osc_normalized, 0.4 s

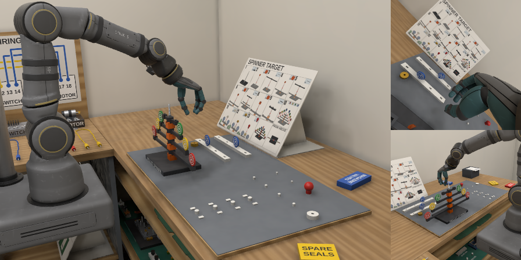R 472 86 176, 4 0 -100, 100 -6 4, 14, tips 13 26 104, 20 52 105, 5 53 105. Base. Camera -5 -1045 487, 38 88 -29, 91 -41 -4

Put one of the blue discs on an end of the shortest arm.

[0.341, 0.318, -0.305, -0.001, 0.031, 0.060, 0.65, 0.000, 0.000, 0.000, 0.000, 0.000, 0.000, 0.000, 0.000, 0.000, 0.000, 0.000, 0.000]
